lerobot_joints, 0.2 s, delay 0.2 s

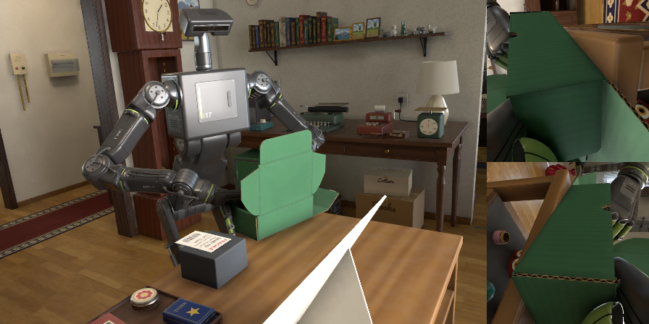R joints 20 49 -42 107 77 -31 -88, 477 -141 23, 71 16 -69, -12 99 10, 43, tips 10 -19 120, 20 38 121, 5 39 121, -12 47 121, -28 49 109. L joints 23 38 -55 115 12 -38 -33, 469 63 25, 79 5 -61, -8 100 -2, 0, tips 15 -37 123, 21 -49 125, 4 -50 124, -13 -49 122, -28 -50 109. Torso joints 420. Base. Camera 1386 -717 490, -82 52 -25, 55 83 -7
{"right_j1.pos": 20.0, "right_j2.pos": 49.0, "right_j3.pos": -42.3, "right_j4.pos": 106.6, "right_j5.pos": 76.7, "right_j6.pos": -31.3, "right_j7.pos": -87.7, "right_grip.pos": 44, "right_thumb_x.pos": 10.2, "right_thumb_y.pos": -19.3, "right_thumb_z.pos": 119.8, "right_index_x.pos": 19.7, "right_index_y.pos": 37.6, "right_index_z.pos": 120.5, "right_middle_x.pos": 4.6, "right_middle_y.pos": 39.3, "right_middle_z.pos": 121.3, "right_ring_x.pos": -12.1, "right_ring_y.pos": 46.8, "right_ring_z.pos": 121.4, "right_little_x.pos": -27.5, "right_little_y.pos": 48.7, "right_little_z.pos": 109.1, "left_j1.pos": 22.7, "left_j2.pos": 37.6, "left_j3.pos": -55.5, "left_j4.pos": 114.6, "left_j5.pos": 12.1, "left_j6.pos": -37.8, "left_j7.pos": -32.6, "left_grip.pos": 0, "left_thumb_x.pos": 14.7, "left_thumb_y.pos": -37.1, "left_thumb_z.pos": 123.5, "left_index_x.pos": 21.3, "left_index_y.pos": -48.6, "left_index_z.pos": 124.8, "left_middle_x.pos": 3.7, "left_middle_y.pos": -50.1, "left_middle_z.pos": 123.5, "left_ring_x.pos": -13.0, "left_ring_y.pos": -49.5, "left_ring_z.pos": 121.6, "left_little_x.pos": -28.1, "left_little_y.pos": -49.9, "left_little_z.pos": 108.7, "t1.pos": 420.1, "forward.pos": 0.0, "left.pos": 0.0, "turn_left.pos": 0.0}

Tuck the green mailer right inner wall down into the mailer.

{"right_j1.pos": 18.9, "right_j2.pos": 48.1, "right_j3.pos": -43.3, "right_j4.pos": 103.0, "right_j5.pos": 81.2, "right_j6.pos": -28.4, "right_j7.pos": -95.6, "right_grip.pos": 26, "right_thumb_x.pos": 8.7, "right_thumb_y.pos": -16.4, "right_thumb_z.pos": 119.8, "right_index_x.pos": 18.9, "right_index_y.pos": 29.7, "right_index_z.pos": 116.1, "right_middle_x.pos": 5.3, "right_middle_y.pos": 37.1, "right_middle_z.pos": 119.8, "right_ring_x.pos": -12.1, "right_ring_y.pos": 46.8, "right_ring_z.pos": 121.4, "right_little_x.pos": -27.5, "right_little_y.pos": 49.3, "right_little_z.pos": 109.1, "left_j1.pos": 21.8, "left_j2.pos": 37.4, "left_j3.pos": -55.4, "left_j4.pos": 113.4, "left_j5.pos": 11.2, "left_j6.pos": -36.8, "left_j7.pos": -32.3, "left_grip.pos": 0, "left_thumb_x.pos": 21.3, "left_thumb_y.pos": -68.4, "left_thumb_z.pos": 108.4, "left_index_x.pos": 18.4, "left_index_y.pos": -29.1, "left_index_z.pos": 114.0, "left_middle_x.pos": 4.2, "left_middle_y.pos": -46.2, "left_middle_z.pos": 121.5, "left_ring_x.pos": -11.0, "left_ring_y.pos": -41.5, "left_ring_z.pos": 117.7, "left_little_x.pos": -27.1, "left_little_y.pos": -48.9, "left_little_z.pos": 108.7, "t1.pos": 419.5, "forward.pos": 0.0, "left.pos": -0.1, "turn_left.pos": 0.0}
